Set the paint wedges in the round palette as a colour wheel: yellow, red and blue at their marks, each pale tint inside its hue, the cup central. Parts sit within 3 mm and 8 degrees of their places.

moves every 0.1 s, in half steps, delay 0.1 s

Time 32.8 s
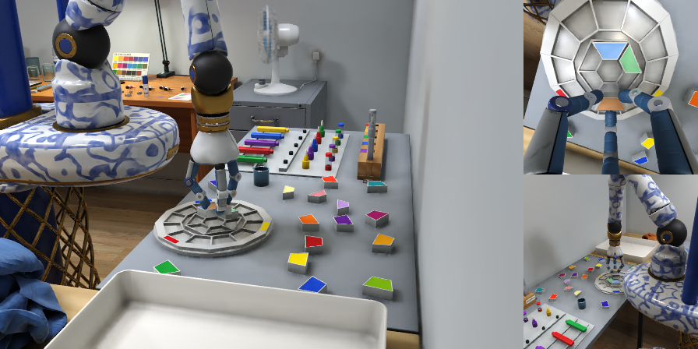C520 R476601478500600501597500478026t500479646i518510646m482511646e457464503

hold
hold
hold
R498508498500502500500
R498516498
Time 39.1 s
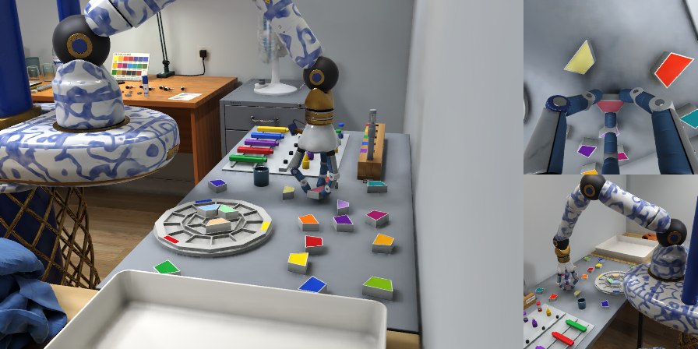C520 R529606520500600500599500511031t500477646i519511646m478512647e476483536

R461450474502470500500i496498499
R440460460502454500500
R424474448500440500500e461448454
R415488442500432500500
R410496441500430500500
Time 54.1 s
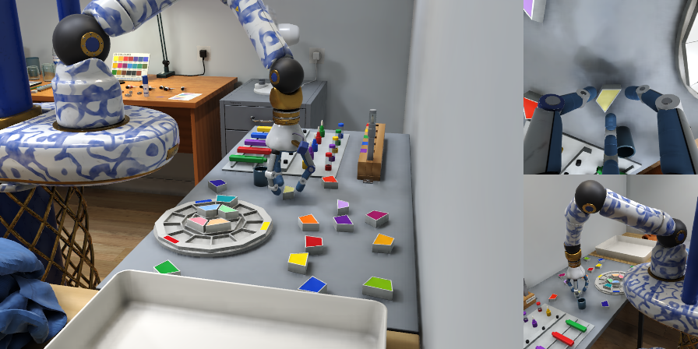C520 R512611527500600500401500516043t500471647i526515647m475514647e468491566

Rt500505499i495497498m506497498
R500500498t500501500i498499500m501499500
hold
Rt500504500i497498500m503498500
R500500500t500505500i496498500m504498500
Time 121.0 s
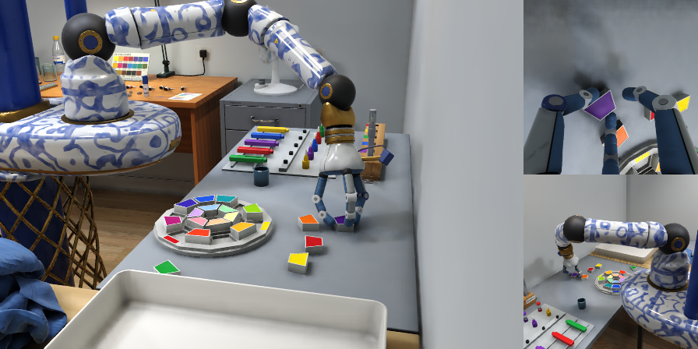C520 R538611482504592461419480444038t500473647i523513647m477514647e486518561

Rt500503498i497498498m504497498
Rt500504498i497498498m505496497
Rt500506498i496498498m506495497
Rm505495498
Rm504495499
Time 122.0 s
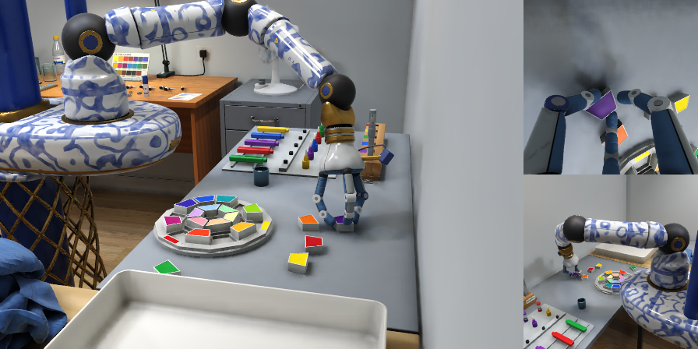C520 R538608482504592461419480444030t500476646i516510644m479514647e485516562

R470450503506474509500
R448456505511456516500e482422491
R430468506516438522500e477412476
R416482507518426523500t500504499m504493497
R410494508520418521500
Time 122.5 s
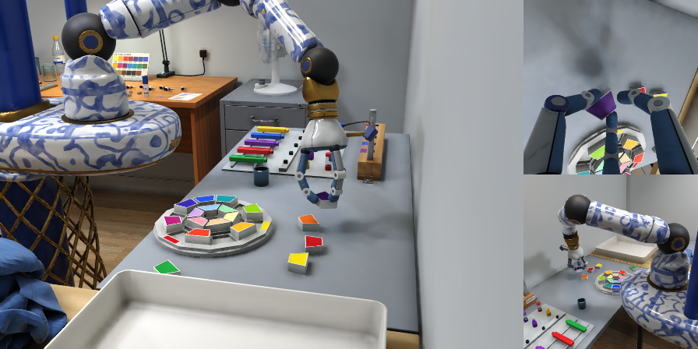C520 R527598483506595470444478420030t500476646i516510644m479514647e481499560

R408500508520414519500
R406500508519414515500
R406500510520414511500
R408498510521414506500e452442413
R408498508521412502500
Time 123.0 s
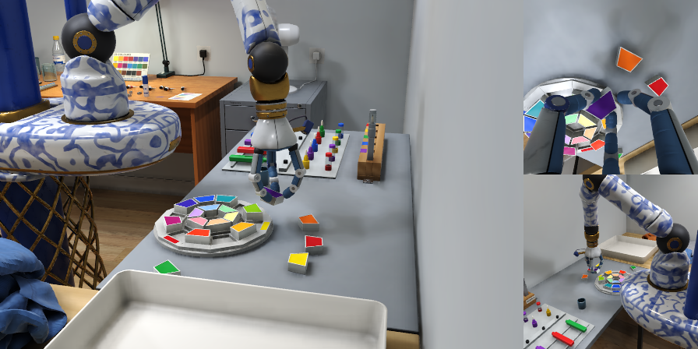C520 R500597487507600494529492405030t500475647i516510644m479513646e467472535

R406500508520412499500
R406500508519414495500
R408500508519412491500
R408500508518412487500
R408500508519414482500
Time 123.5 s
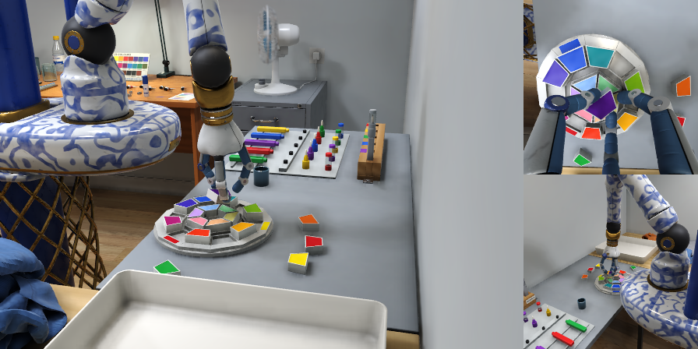C520 R478597489508599514586500450030t500475647i516510644m479513646e455464517

R414500507517422481500e455496439
R422502508515430481500
R442506506511446484500
R462512503508464488500
R480518501505482495500m503494498
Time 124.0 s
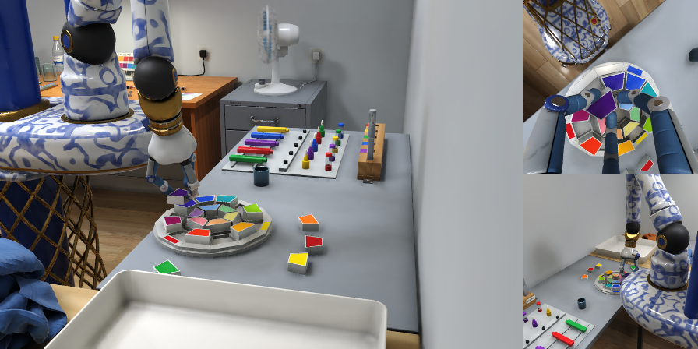C520 R455598492509594534597484518030t500475647i516510644m479513646e441464499

R494520501
hold
R500504500
hold
hold
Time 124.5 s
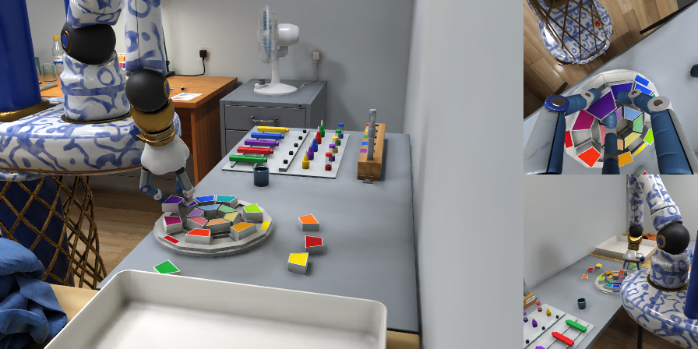C520 R453601492508593536596483522030t500475647i516510644m478513646e442466496

R500508500499496496500
R500516500499494494500
R500518500
R500518500
R500518500
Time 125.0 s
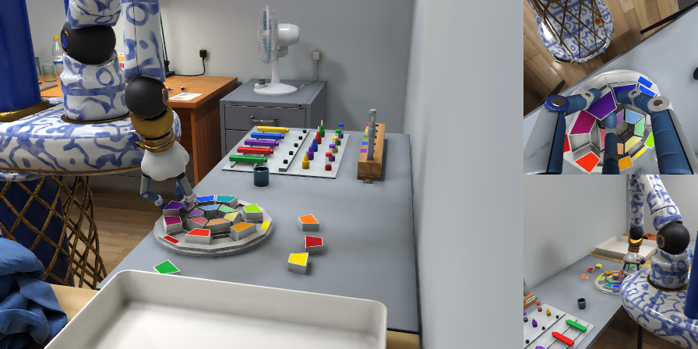C520 R454605493509593536595481525030t500475647i516510644m478513646e442469492

R500514500t500504499m503496499
R500508500t500501500m501499500
R500506500t500499500i501500500m499500500
Ri501501500m498501500
Rt500498500i502501500m497501500
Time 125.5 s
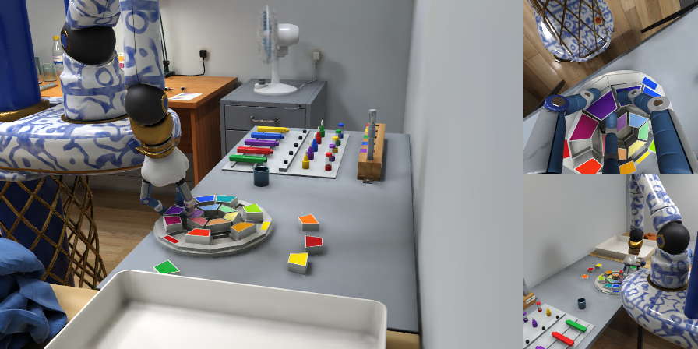C520 R453607492510593535595481525031t500474647i517510644m479513646e442470490

hold
Rm496501501
R502498502
R502484502m495501501
R502468500t500498499i502501500m493503501
R513462492t500494499i507504501m494503500
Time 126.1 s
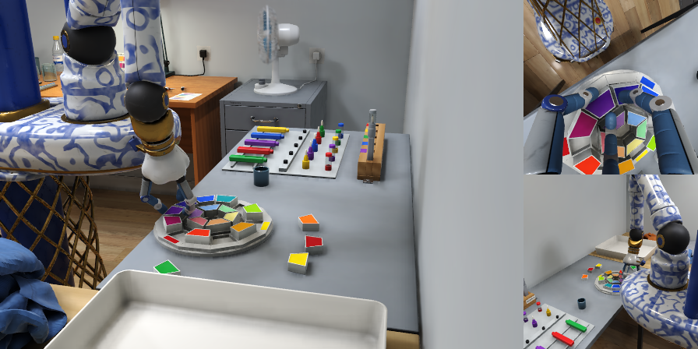C520 R454604492510593535595481525037t500472647i518511644m475514646e441468493

R527466479t500495500i508505502m497502501
R549480465t500497500i507504501m499501500
R565494452502500500500i505503501
R579500443e541534493
R585500438
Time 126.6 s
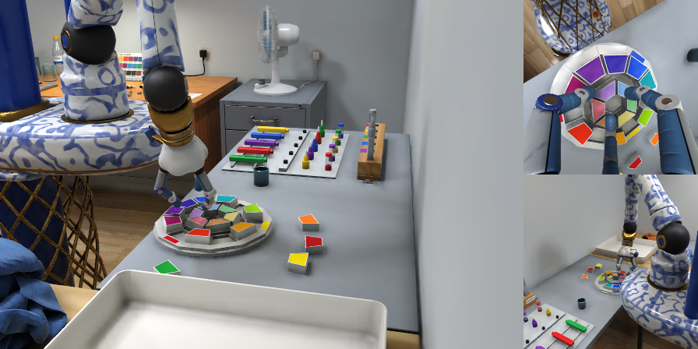C520 R468599482509593536595481525049t500467647i527516646m472516646e447470496

R587500438500498500500
R585502438
R585502438
R587500438
R587500438502500498500
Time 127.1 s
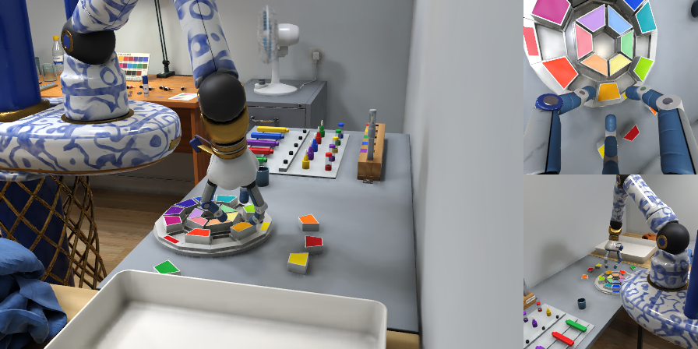C520 R491599465508593537595481526049t500467646i528516646m472516646e457483491

R585502438
R581502439
R572502447
R554512460
R536522473
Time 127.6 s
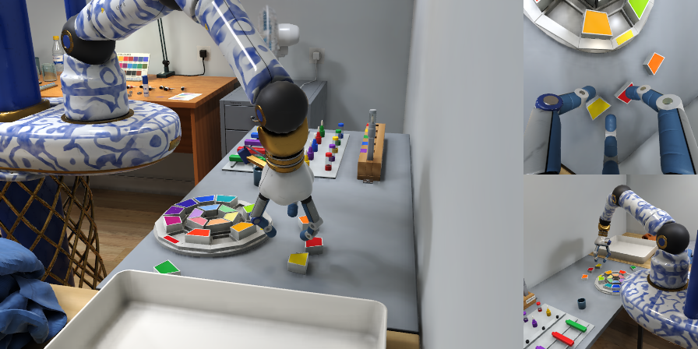C520 R510599451508592538595481526049t500467646i528516646m472516646e463499485

R518528487
R507526495
R502516498
R500506500500500500500
hold
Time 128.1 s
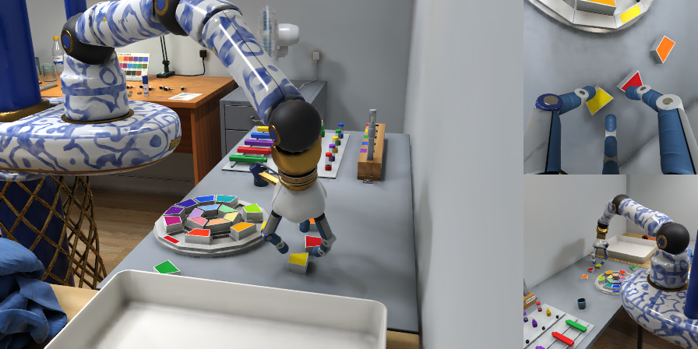C520 R514605449509592538595481526049t500467646i528516646m472516646e465510482

hold
R496506499500498500500
R494512499500496500500
R496518499500496500500
R498520500t500503500i498499500m502499500e507516503
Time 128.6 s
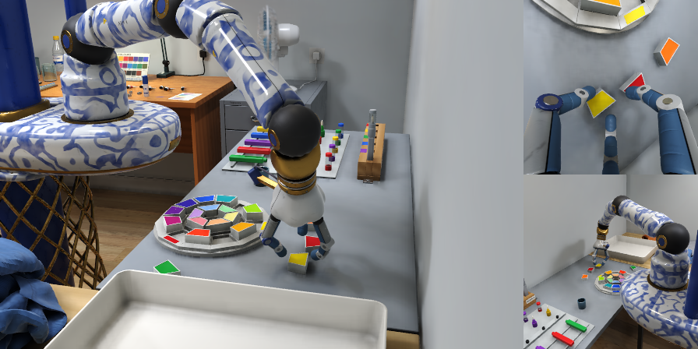C520 R513608448508592538594481528049t500467646i528516646m472516646e465512482

R500516500t500501500i499499500
R500510500t500504499i495497499m505497499
Rt500503500i497498500m503498500
R500502500t500503499i497498499m503498499
Rt500500501i500500501m500500501
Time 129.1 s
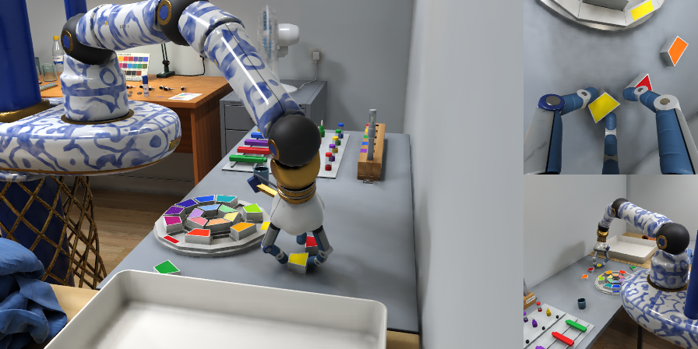C520 R513610448507592538594481528040t500472646i524514646m476514646e465514482

Rt500504501i497498501m503498501
Rt500503501
Rt500505500i496498500m504497500
Rt500502499i498499499m503498499
Rt500504498i496498498m505497497
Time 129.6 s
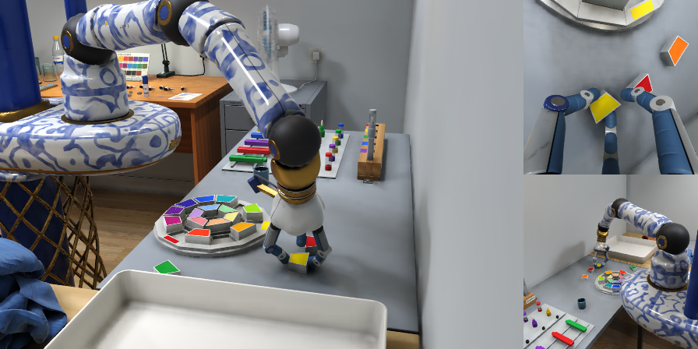C520 R513610448507592538594481528035t500474647i521512647m478513647e465514482

hold
Rt500506499i496498499m505495498
Rt500505499
hold
hold
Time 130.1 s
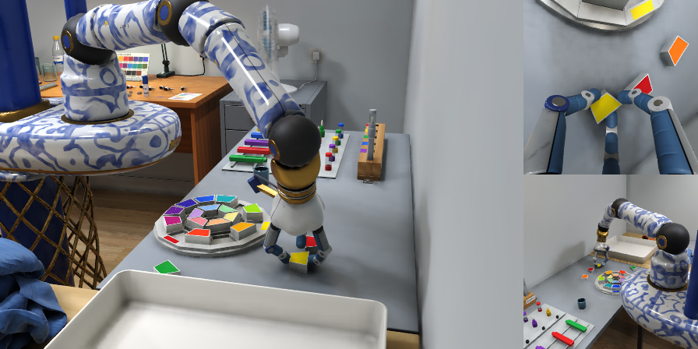C520 R513610448507592538594481528030t500475647i516510645m479514647e465514482

R500482500
R498462502
R490450514
R483448529500502500500
R470458550500502502500
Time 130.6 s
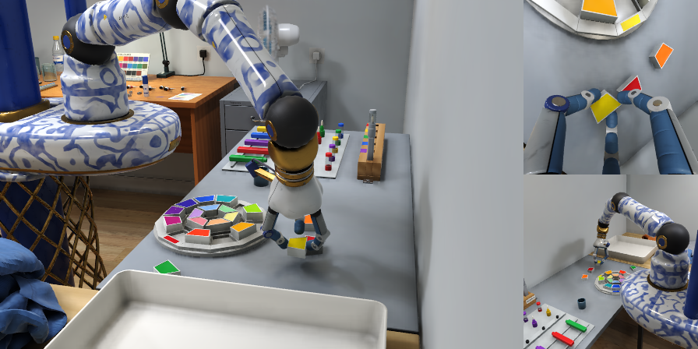C520 R511601452508592538594480527030t500475647i516510645m479514647e464503485

R460472570501502504500
R452486584501504504500
R447494589501504504500m504493498
R448498584501504504500
R455500577
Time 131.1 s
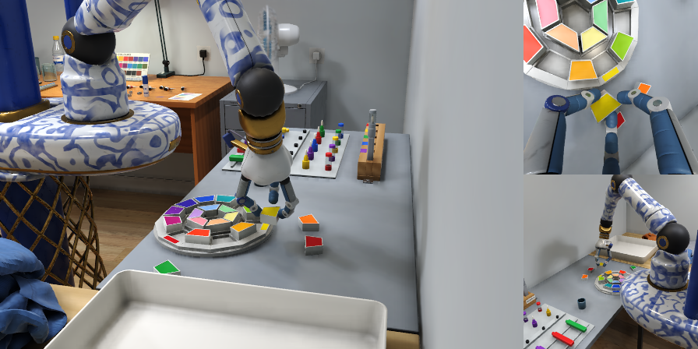C520 R500597471508592537595482524030t500475647i516510645m479514647e461485494

R466506559500502502500e495470529
R476512539e503488518
R489518520e505502503
R497518505
R500512500
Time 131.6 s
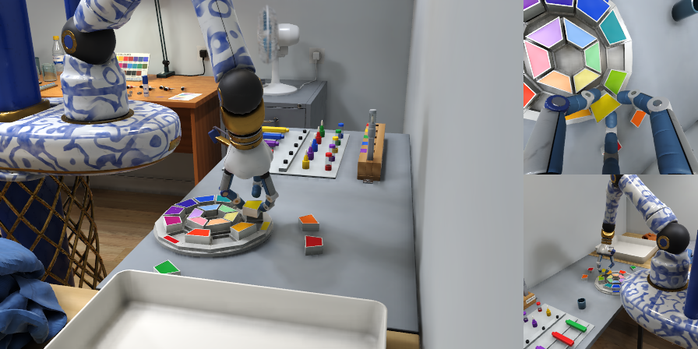C520 R493601483507593537596483523030t500475647i516510645m479513647e460478500

hold
hold
hold
R500506500500498500500
R498514500500496498500
R498518500
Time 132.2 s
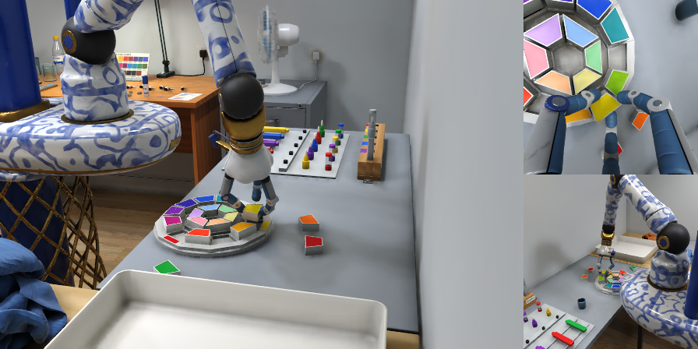C520 R493602483507593537596483524030t500475647i516510645m479513647e460479499

R500518498
R500516500
R500514500t500503499m503495499
R500510500t500501500m501498500
Rt500499500m499500500
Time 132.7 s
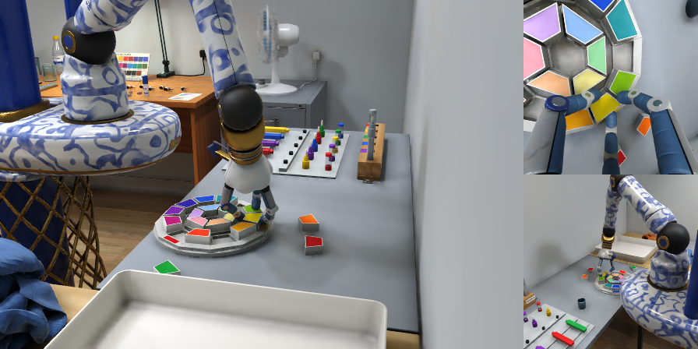C520 R493607483507592537595483525030t500475647i516510645m478513647e461482497

R500502500t500498500i501501500m499501500
Rt500498500i502501500m498501500
Rt500498500i503502500
hold
R500496500
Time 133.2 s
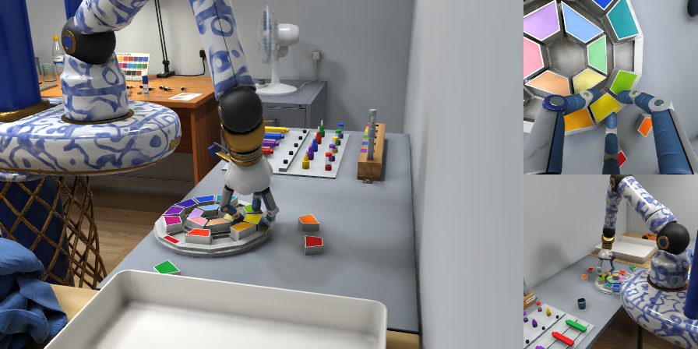C520 R493607483507593537595483525035t500473647i518511645m476515647e462482497

R500482500
R502468500t500498500i503502501m499501500
R515462491500498500500t500495499i508504501m496502499
R535466478502494500500
R562480461502490498500t500497500i506503501
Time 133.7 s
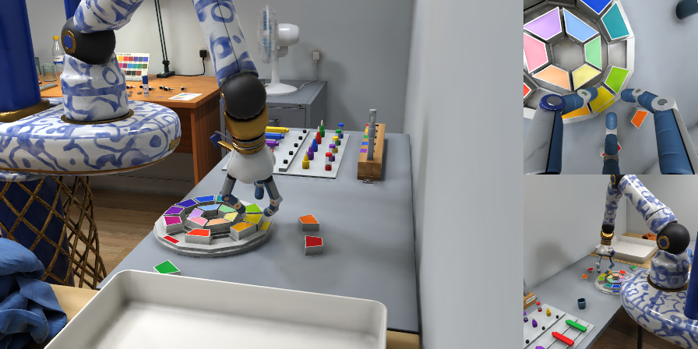C520 R497600480507592538595482527045t500468646i524514646m474516647e461480499

R582494447500488498500m498500500
R591500441500486498500
R590504444500486498500i501501500
R569512455500490498500
R545522470500494498500
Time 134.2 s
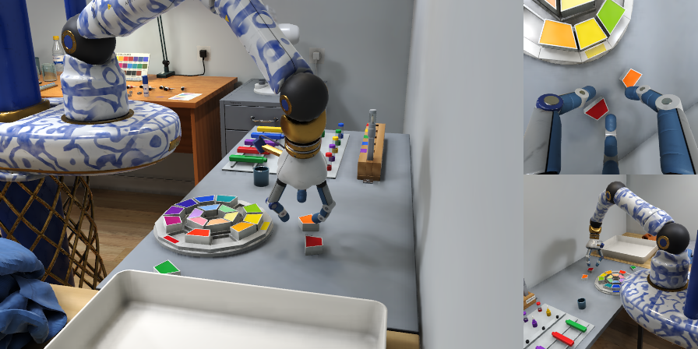C520 R517599467503592539591482537049t500467647i527516646m472516647e468495494

R522528486i501500500
R508528497
R502518500
R500506500500500498500
hold
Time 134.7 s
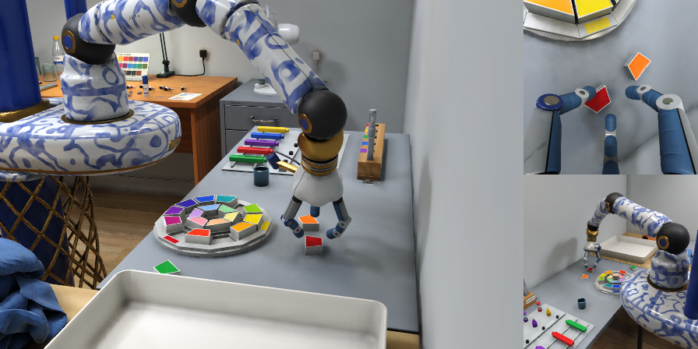C520 R521605464503592539590481539049t500467647i528516646m472516647e470507491

hold
R498504498
R496512499500498500500
R496518501
R498520500t500503500i498499500m502499500
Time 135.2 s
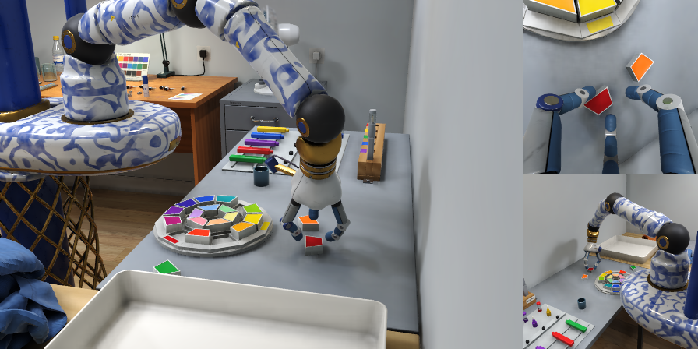C520 R521608464503592539590481540049t500467647i528516646m472516647e470508490

R500516500t500502500
R500510500t500505499i495497499m505497499
R500506500t500503500i497499500m503498500
Rt500504499i497498499m504498499
Rt500501500i500500501m500500501
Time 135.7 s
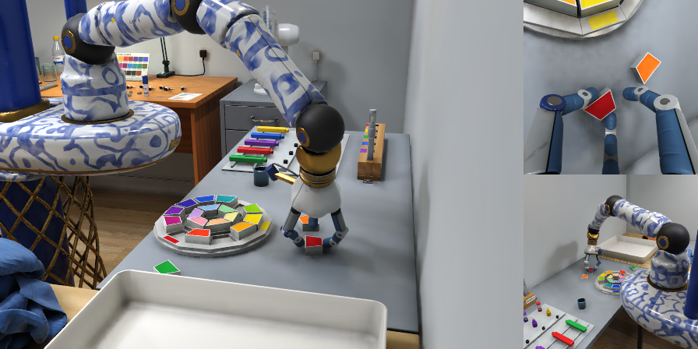C520 R521610464503592539590481540039t500473646i524514646m477514646e471510490

Rt500502499i497498499m503498499
Rt500503499i496498499m504497499
hold
hold
R500482500t500503500
R496464501i499499500e502474512
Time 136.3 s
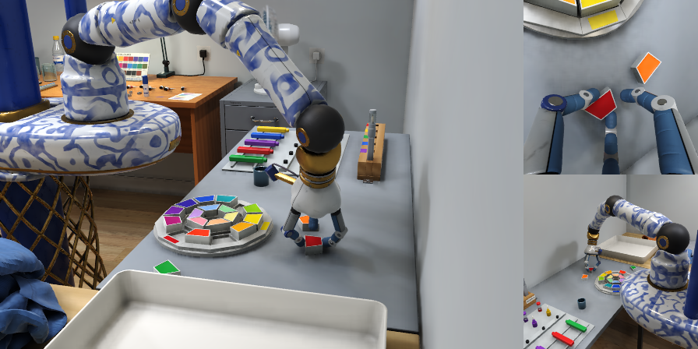C520 R521610464503592539590481540034t500474646i520512645m478513646e470509490

R484450503500494500500e495456515
R467448506498486500500t500504499i498499500m503497499
R440456506498476498500
R419470510498468498500
R405484513496462501500m504496499
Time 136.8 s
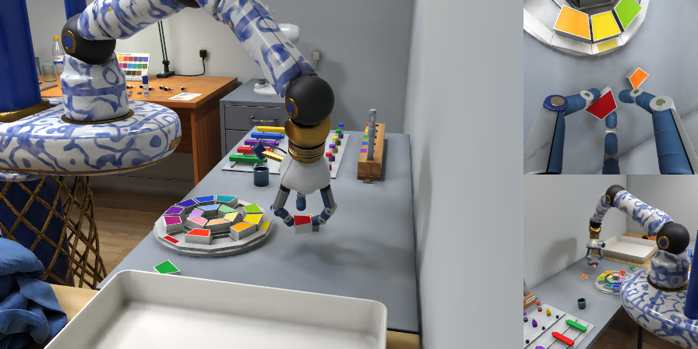C520 R513599465500593537585481549033t500475646i519511645m478514646e468497493

R397494514496458503500
R393498513498456502500
R391500513500456502500
R393500513500456502500e475462510
R395498512503456504500e478466512
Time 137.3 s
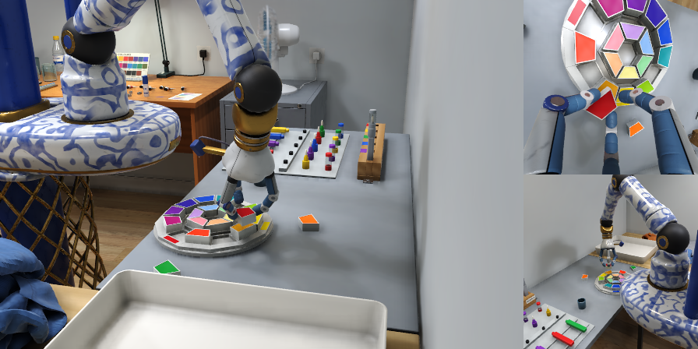C520 R482597469485594532558482580032t500475646i518511645m479514647e458479496

R401498513503460506500
R409500512503464504500
R430506508503472504500
R454512506503480504500m503495498
R478518504
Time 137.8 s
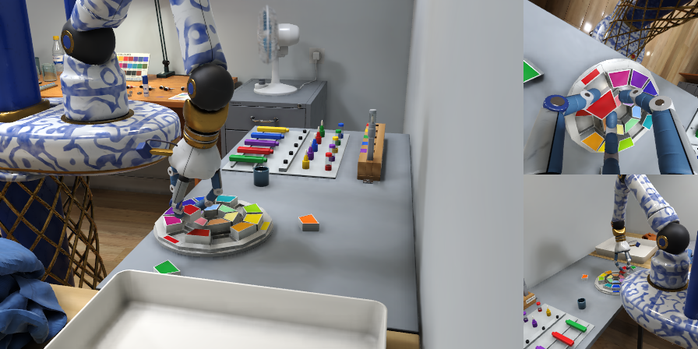C520 R459598472474593527530481593032t500475646i518511645m479514647e453474496

R494518501
R500512500
hold
R500500500
hold
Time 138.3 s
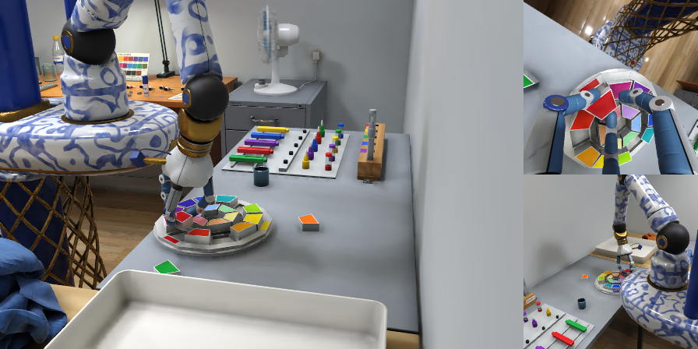C520 R457601472472592527528481594032t500475646i518511645m479513646e453475495

R500500500
R500508498498500500500
R498516498
R498518500498502500500
R500518500
R500518500
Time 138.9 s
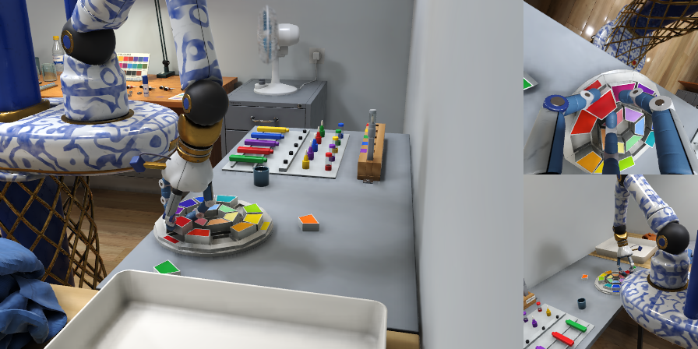C520 R457604472472592526529482594032t500475646i518511645m479513646e455478494

R500514500t500503499m502496499
R500510500t500501500m501499500
Rt500499500m499500500
Ri501500500
hold
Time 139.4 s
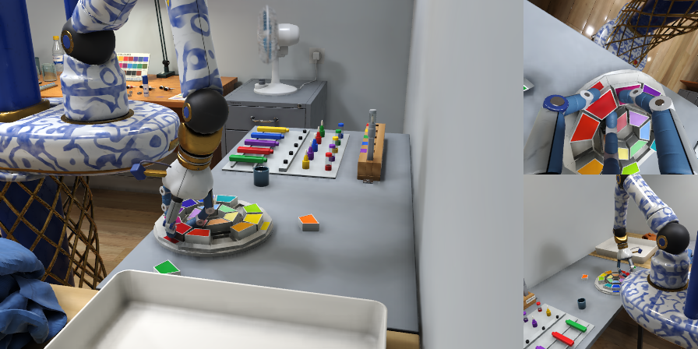C520 R457607472473593526529482594033t500473647i518511645m479513646e455479493

hold
R498484500t500501500
R500468498t500498500i502502500m496502501
R499462484500502500500t500494500i507504501m493504501
R498466464500506500500t500494500i508505501m494503500
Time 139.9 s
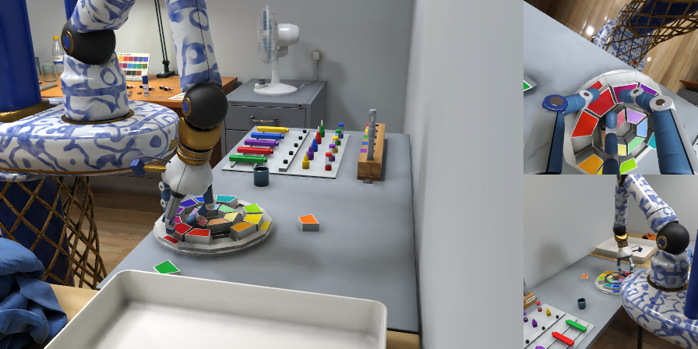C520 R457604472473593526529482594034t500473647i519511645m478514646e454477494

R497480436502512500500
R495492414502518500500t500499500i504502501e493532459
R493500402502520500500
R494504406502518500500
R495512428500514500500
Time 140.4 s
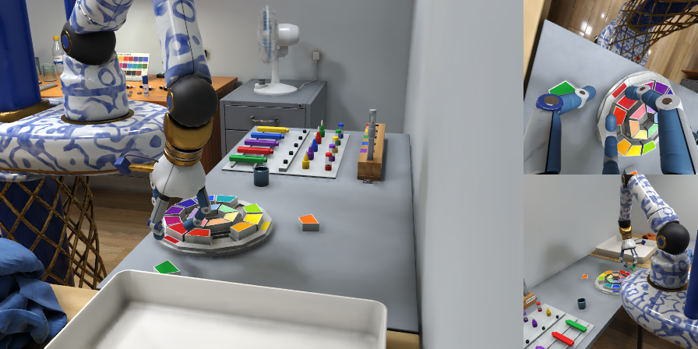C520 R456599451477592531542481589049t500467647i527516646m472517646e450484483

R498522452500510500500
R498526476
R499526494
R500516500
hold
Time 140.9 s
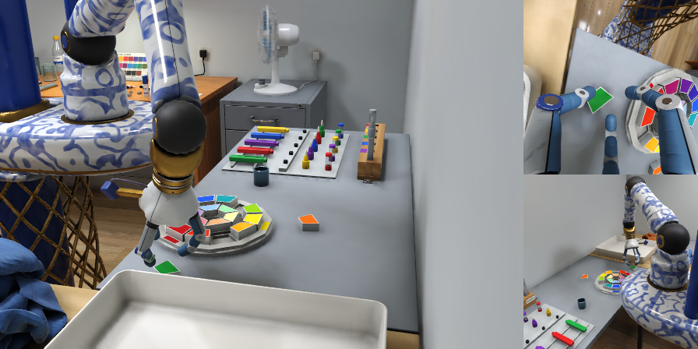C520 R455605442479592533547480586049t500467647i528516646m472517646e450492478

hold
R500500502
hold
hold
R498506500500498500500
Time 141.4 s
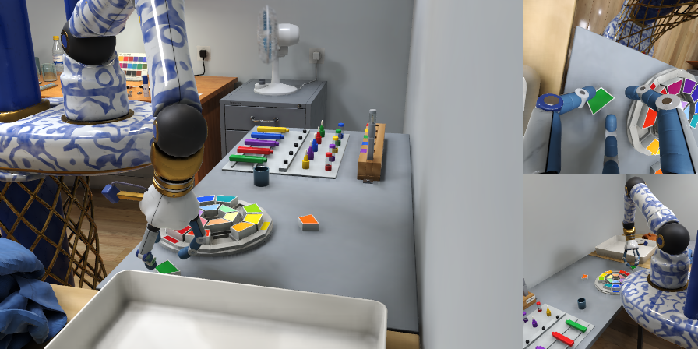C520 R455605442479592533547480586049t500467647i528516646m472517646e450492478

R496514499
R496520499500498500500
R498522500t500503500i498499500m502498500
R500516500t500502500
R500510500t500504499i495497499m505497499
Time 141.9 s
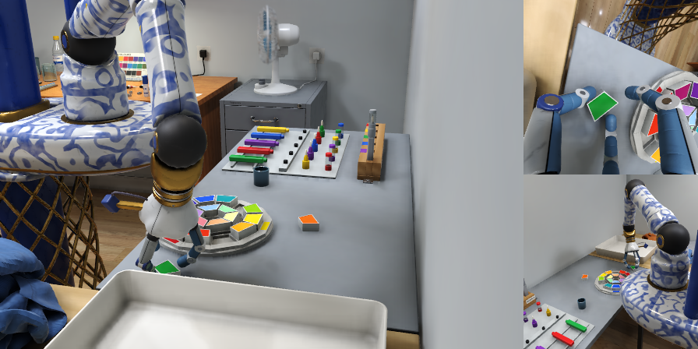C520 R455610442478592532546480587046t500469647i527515646m473516646e450495476

Rt500503500i498499500m503498500
Rt500504499i496498499m503498499
Rt500501501i499500501m500500501
Rt500504500i497498500m503498500
Ri497498501m503498501
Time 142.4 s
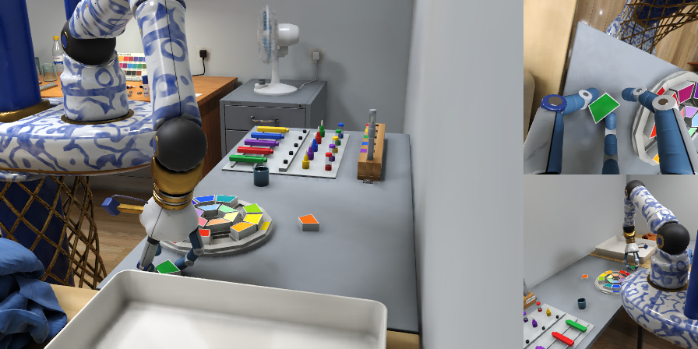C520 R454610442478592532546480587038t500473647i523513647m476514646e450495476

Rt500505500i496498500m504498500
Rt500502499i498499499m502498499
Rt500503499i497498498m504497498
Rt500503498
Rt500505499i496498499m505495498
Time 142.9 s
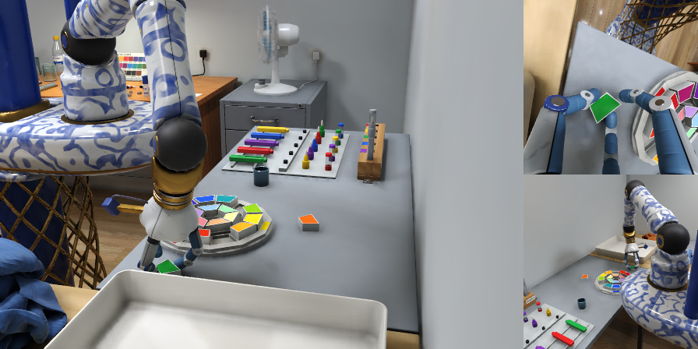C520 R454610442478592532546480587032t500475647i518511645m478514646e450495476

hold
hold
hold
R500482500
R500464502
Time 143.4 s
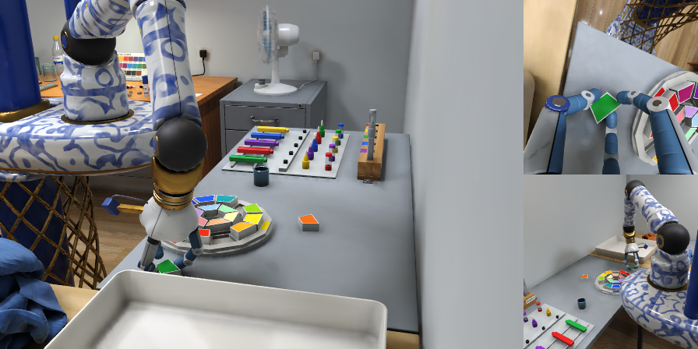C520 R454609442478592532546480587030t500476647i515509645m479514646e450494477

R507454515
R516450532500496500500
R528456556498494500500e517452548
R540468576498492500500
R549484593500490502500
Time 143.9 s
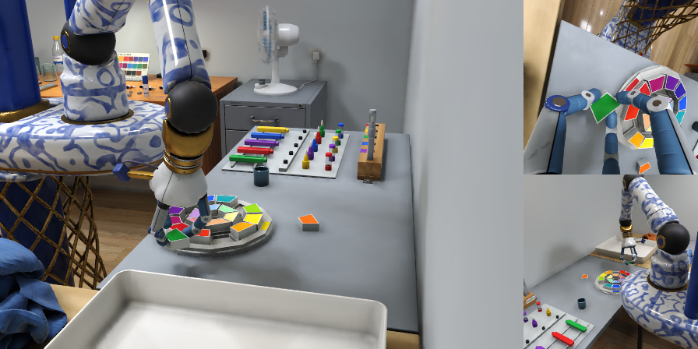C520 R460598454477593530542482589030t500476647i515509645m479514646e452482487

R550494599500490502500
R550500601500490502500
R550500601502490500500
R552500600502490500500
R550498599500490502500e528488558
